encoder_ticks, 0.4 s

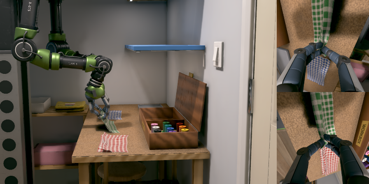R joints -9 -18 102 4 -108 9, 324 -182 76, 26 0 -96, 96 0 26, 0, tips 0 -1 145, 12 8 147, -12 10 146. L joints -41 -7 92 17 -103 42, 322 3 75, 26 0 -96, -96 0 -26, 0, tips 0 5 145, 12 -8 147, -12 -9 146. Torso joints 792. Base. Camera 364 -1769 410, 8 99 -14, 100 -8 -1
1945,1843,3205,2091,818,2156,0,0,-1,145,12,8,147,-12,10,146,1582,1971,3092,2236,873,2530,0,0,5,145,12,-8,147,-12,-9,146,792,0,0,2048

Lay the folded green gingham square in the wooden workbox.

1962,1819,3268,2066,905,2136,0,0,24,128,12,-14,135,-12,-10,137,1561,1962,3145,2154,926,2543,0,0,-22,129,12,14,135,-12,9,137,792,0,0,2048
